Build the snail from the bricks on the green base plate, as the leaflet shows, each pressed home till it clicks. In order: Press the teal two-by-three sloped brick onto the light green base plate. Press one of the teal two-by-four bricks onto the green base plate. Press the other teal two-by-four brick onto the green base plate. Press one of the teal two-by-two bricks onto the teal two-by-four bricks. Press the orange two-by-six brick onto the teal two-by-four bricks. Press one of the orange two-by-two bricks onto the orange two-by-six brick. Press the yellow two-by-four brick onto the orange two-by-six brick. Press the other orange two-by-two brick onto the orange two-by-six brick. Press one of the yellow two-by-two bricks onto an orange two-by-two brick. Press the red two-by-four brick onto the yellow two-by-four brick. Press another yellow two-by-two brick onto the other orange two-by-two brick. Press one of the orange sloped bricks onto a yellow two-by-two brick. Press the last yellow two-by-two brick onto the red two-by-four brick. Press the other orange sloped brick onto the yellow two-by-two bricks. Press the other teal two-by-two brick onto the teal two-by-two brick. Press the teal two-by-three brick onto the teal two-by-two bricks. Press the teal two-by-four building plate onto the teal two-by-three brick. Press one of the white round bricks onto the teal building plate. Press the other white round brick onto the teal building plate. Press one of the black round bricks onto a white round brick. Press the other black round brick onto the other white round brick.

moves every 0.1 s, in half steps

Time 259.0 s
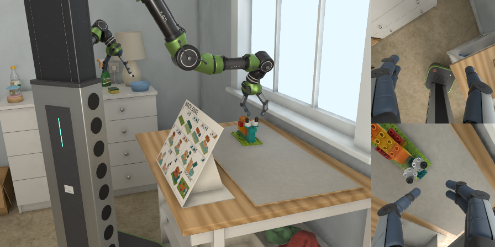C518 R577615638516599497586484452050t500466646i512533647m488533647e500545612 L405576738500598521596506473126t500575645i512426647m488426647e362555656

R512538338499528517500
R514542350500528515500
R516536384500524509500
R514524421498518504500
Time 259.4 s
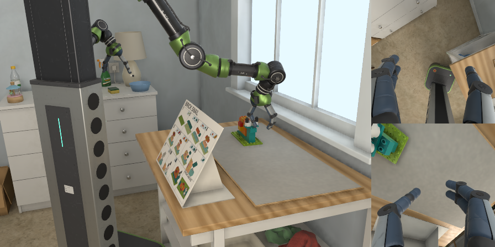C518 R580622615507600495579491439050t500466646i512533647m488533647e505543603 L405576738500598521596506473126t500575645i512426647m488426647e362555656

R507512455
hold
hold
hold
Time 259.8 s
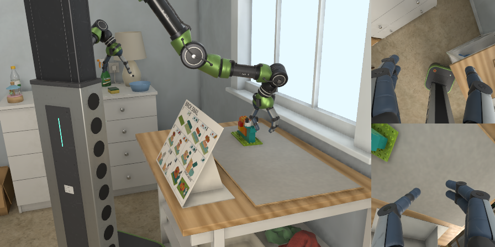C518 R581623611507600494577491437050t500466646i512533647m488533647e507542601 L405576738500598521596506473126t500575645i512426647m488426647e362555657

hold
hold
hold
hold
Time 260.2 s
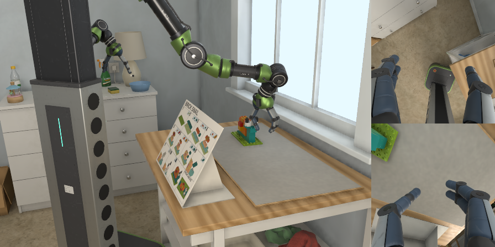C518 R581623611507600494577491437050t500466646i512533647m488533647e507542601 L405576738500598521596506473126t500575645i512426647m488426647e362555657

hold
hold
hold
hold
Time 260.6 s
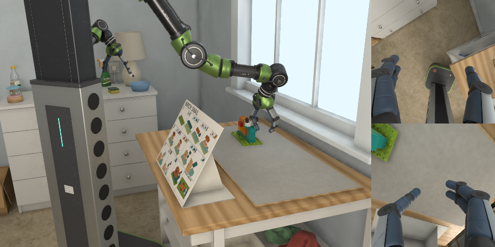C518 R581623611507600494577490437050t500466646i512533647m488533647e507542601 L405576738500598521596506473126t500575645i512426647m488426647e362555657

done
